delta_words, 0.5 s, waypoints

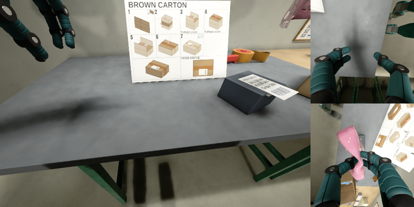R 280 -106 271, -8 98 16, -46 -18 87, 0, tips 0 -15 144, 12 1 145, -12 2 145. L -182 45 214, 0 100 1, 13 1 -99, 56, tips 0 37 146, 12 -36 146, -12 -36 147. Base. Head -7 40. Camera 235, 0 65 76, 100 0 0

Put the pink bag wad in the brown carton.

R right 1 close 1t500524487i500483491m500482490 L right 1 open 1t500500500i500500500m500500500 B500425500 E501500
